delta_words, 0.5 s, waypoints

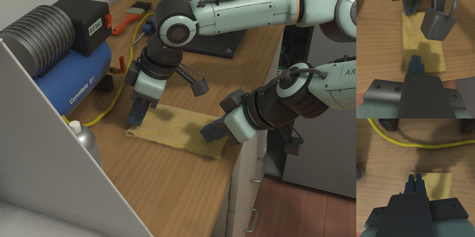R -93 504 626, -37 93 5, 13 0 99, 6. L 50 503 572, -57 71 40, 57 0 82, 0. Camera 541, -1 63 77, 100 2 0

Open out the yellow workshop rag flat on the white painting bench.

R up 1 tipaway 0 close 3 L up 1 away 1 tipaway 0 open 5
